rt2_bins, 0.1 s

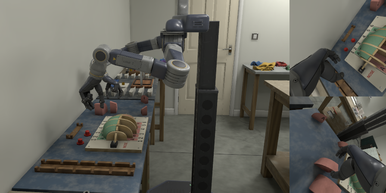R 458 -97 83, -2 26 -97, -100 -10 0, 55, tips 15 12 125, 24 82 125, 6 82 126, -10 40 66, -21 39 59. L 413 460 202, -24 8 -97, -91 33 26, 40, tips 15 -19 125, 24 -74 126, 6 -74 126, -10 -40 66, -21 -39 60. Base. Camera 101 1523 553, 9 -96 -27, -100 -9 -1

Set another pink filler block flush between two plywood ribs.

0 128 128 120 128 128 128 109 128 128 128 128 128 128 128 128 128 128 128 128 128 128 128 128 128 128 128 128 128 151 128 128 128 128 128 128 128 128 128 128 128 128 128 128 128 128 128 128
